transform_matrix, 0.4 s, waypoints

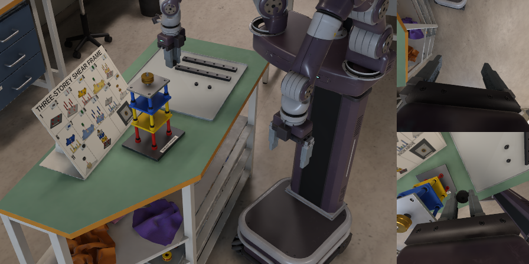R 324 -399 1038, 0 0 -100, -100 -8 0, 28. L 462 214 1075, 0 0 -100, 0 100 0, 94. Base. Camera 1354 778 2031, -53 -55 -65, -70 71 -2
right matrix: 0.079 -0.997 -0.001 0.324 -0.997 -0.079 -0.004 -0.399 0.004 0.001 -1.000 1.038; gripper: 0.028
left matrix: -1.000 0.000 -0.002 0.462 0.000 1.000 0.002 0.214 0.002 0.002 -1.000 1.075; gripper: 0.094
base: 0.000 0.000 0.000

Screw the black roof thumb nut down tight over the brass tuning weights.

right matrix: 0.510 -0.860 0.006 0.410 -0.860 -0.510 0.002 -0.378 0.002 -0.006 -1.000 1.100; gripper: 0.000
left matrix: -1.000 0.000 -0.001 0.462 0.000 1.000 0.001 0.213 0.001 0.001 -1.000 1.075
